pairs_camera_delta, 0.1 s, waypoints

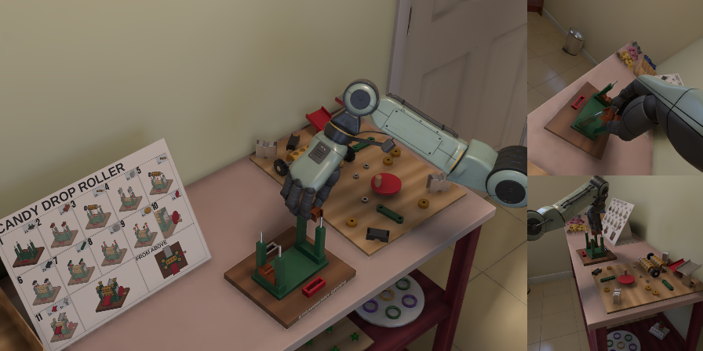R 103 67 1722, -8 69 72, -72 46 -52, 18, tips 20 40 148, 27 76 150, 6 77 150, -16 71 145. Base. Camera 1358, 0 -75 -66

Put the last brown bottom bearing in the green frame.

position x=+0 y=+6 z=+6 rotation rx=+0.0 ry=-0.2 rz=+0.2 grip=-15 thumb thumb_x=+2 thumb_y=+23 thumb_z=-8 index index_x=-1 index_y=-17 index_z=-5 middle middle_x=+0 middle_y=-8 middle_z=-3 ring ring_x=+0 ring_y=+1 ring_z=+0
